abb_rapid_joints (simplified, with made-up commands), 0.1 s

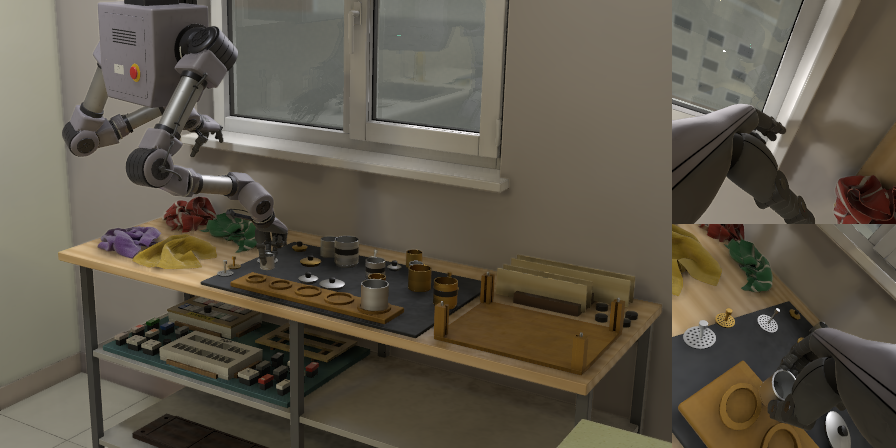R joints -45 6 122 28 -45 -40, 191 -237 86, 1 -1 -100, 85 53 0, 33, tips 15 24 124, 23 72 125, 5 71 125, -12 42 56, -28 39 51. L joints -22 24 139 155 72 -163, 380 337 285, 21 55 -81, -94 -10 -31, 96, tips 15 12 123, 26 -105 124, 5 -106 125, -16 -106 122, -40 -102 103. Torso joints 646. Base. Camera -1397 -2357 970, 63 72 -28, 76 -65 1
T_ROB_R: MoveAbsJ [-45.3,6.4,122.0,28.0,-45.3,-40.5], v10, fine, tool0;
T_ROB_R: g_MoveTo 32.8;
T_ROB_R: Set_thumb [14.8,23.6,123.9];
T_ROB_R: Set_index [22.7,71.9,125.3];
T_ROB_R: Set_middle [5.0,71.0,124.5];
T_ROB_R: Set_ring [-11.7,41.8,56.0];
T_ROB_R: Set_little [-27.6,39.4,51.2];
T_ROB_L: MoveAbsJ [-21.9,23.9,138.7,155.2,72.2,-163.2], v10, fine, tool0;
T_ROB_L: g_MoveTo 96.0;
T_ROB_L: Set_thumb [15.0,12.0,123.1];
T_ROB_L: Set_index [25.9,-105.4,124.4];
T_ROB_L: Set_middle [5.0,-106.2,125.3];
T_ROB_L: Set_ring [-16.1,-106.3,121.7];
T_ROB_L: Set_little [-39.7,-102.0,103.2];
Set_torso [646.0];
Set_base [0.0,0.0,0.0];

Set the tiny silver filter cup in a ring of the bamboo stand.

T_ROB_R: MoveAbsJ [-47.7,7.6,121.6,33.7,-45.5,-49.3], v300, fine, tool0;
T_ROB_R: g_MoveTo 18.1;
T_ROB_R: Set_thumb [16.8,44.0,118.3];
T_ROB_R: Set_index [21.8,61.1,122.7];
T_ROB_R: Set_middle [5.0,62.1,121.9];
T_ROB_R: Set_ring [-11.5,41.7,56.8];
T_ROB_R: Set_little [-27.2,39.1,51.8];
T_ROB_L: MoveAbsJ [-21.8,23.9,138.7,155.2,72.2,-163.3], v10, fine, tool0;
Set_base [0.0,-0.2,0.0];
